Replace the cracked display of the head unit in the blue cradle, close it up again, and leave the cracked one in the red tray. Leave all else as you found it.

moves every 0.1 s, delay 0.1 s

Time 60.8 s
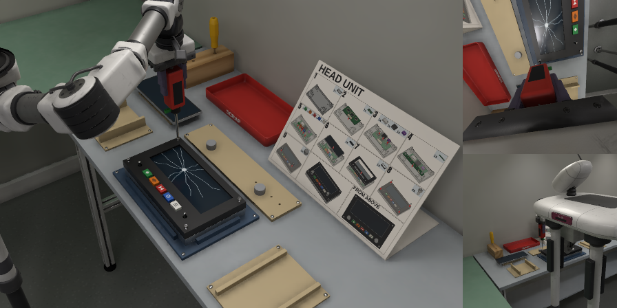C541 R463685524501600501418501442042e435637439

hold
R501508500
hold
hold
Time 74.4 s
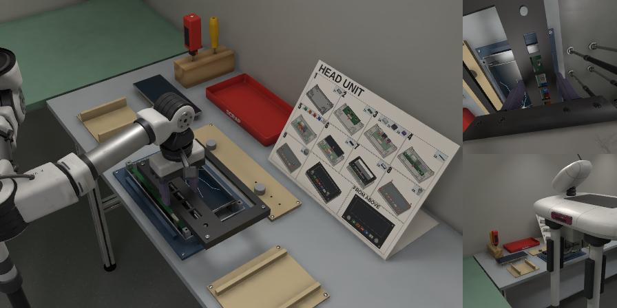C541 R471714457499600500419500442061e399665405

R516499479
R516499479
R516499479
R516499478
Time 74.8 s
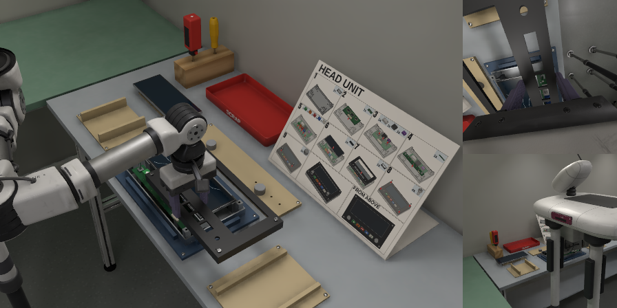C541 R477714449499600500419500442061e400665405

R515499478
R515499478
R516499479
R516499479
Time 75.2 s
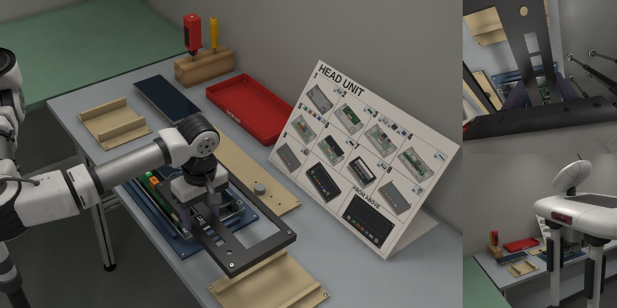C541 R484714439499600500419500442061e402665406

R516500479
R515500478
R515499478
R516499478
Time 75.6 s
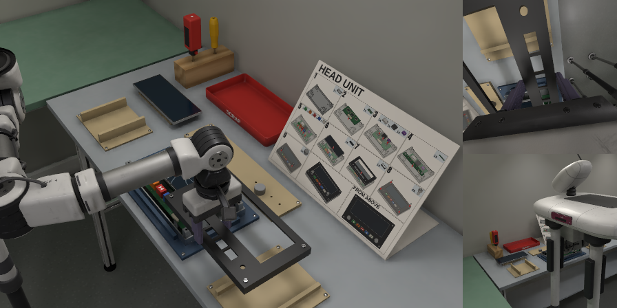C541 R490714431499600500419499442061e404665407

R516499479
R515499479
R515499479
R516500478
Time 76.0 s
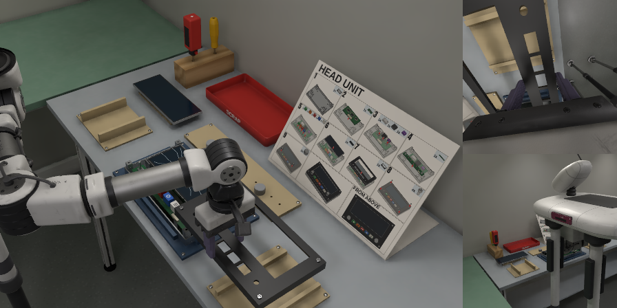C541 R496714422499600500419499442061e408665408

R516501479
R515504479
R514508480
R513512481
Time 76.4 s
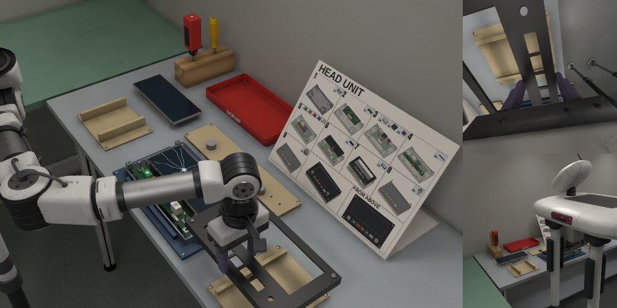C541 R502715413499600501419500442061e413665411

R511517485
R508520489
R506523493
R503523496
